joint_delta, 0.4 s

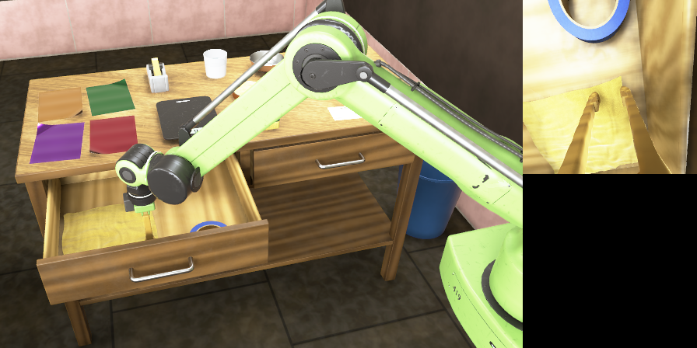R joints 37 62 137 0 89 -37, 733 -512 26, 0 0 -100, 0 100 0, 40. Torso joints 169. Camera 726 498 999, -21 -77 -61, -96 26 1

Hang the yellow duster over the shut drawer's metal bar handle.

R500511506500501500460
